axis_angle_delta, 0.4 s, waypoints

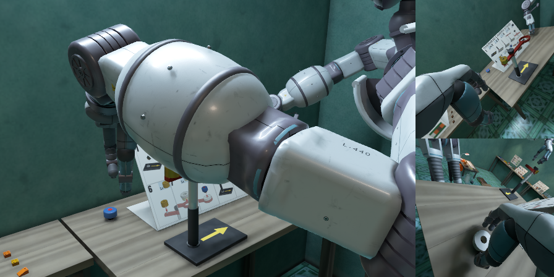R 551 -347 38, 0 0 -100, -26 96 0, 79, tips 21 8 153, 34 108 155, 9 108 154. L 505 549 340, 0 0 -100, -76 64 1, 60, tips 21 -18 153, 34 -98 155, 9 -99 154. Camera 33 1043 627, 48 -82 -31, -86 -51 1

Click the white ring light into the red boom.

right position: 0.0 -0.1 -0.2; gripper: 7.1; thumb: 0.0 0.6 0.0; index: 0.0 -0.4 0.0; middle: 0.0 -0.5 0.0
left position: 0.0 0.0 0.0; rotation: -0.03 -0.98 -0.17 0.2; gripper: 6.0; thumb: 0.0 0.0 0.0; index: 0.0 0.0 0.0
